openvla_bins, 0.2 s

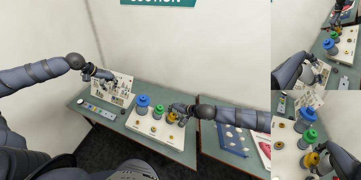R 256 168 603, 0 69 73, -44 -65 62, 41, tips 15 18 124, 24 74 126, 7 74 126, -10 41 66, -21 40 59. L -155 -14 550, 0 69 73, -88 35 -33, 34, tips 15 -22 125, 24 -71 125, 7 -71 126, -10 -41 65, -21 -39 60. Base. Camera 1472, 0 -68 -73

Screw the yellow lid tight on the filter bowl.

128 128 128 128 128 128 58 128 130 128 128 124 128 128 125 128 128 128 128 128 128 128 128 128 128 128 128 128 89 128 128 128 128 128 128 128 128 128 128 128 128 128 128 128 128 128 128
